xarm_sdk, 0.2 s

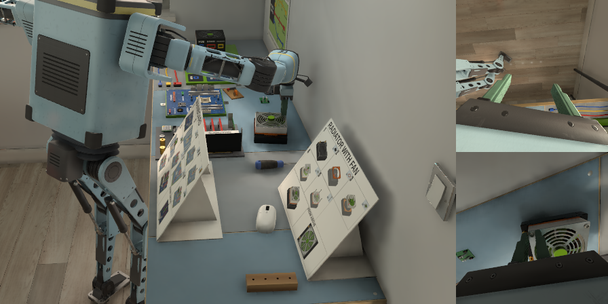R 553 -421 77, 0 0 -100, -81 -58 0, 15. L 241 419 263, 0 1 -100, 91 41 1, 82. Base. Camera -1086 -1296 1021, 70 49 -53, 58 -81 2
right.set_servo_cartesian([552.8, -420.6, 76.6, 180.0, 0.0, -54.3])
right.set_gripper_position(114)
left.set_servo_cartesian([240.8, 419.2, 262.9, 179.5, -0.7, 114.0])
left.set_gripper_position(635)
base.move(0.0, 0.0, 0.0)

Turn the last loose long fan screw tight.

right.set_servo_cartesian([553.0, -420.8, 76.6, 180.0, 0.0, -39.7])
base.move(-0.1, 0.0, 0.0)
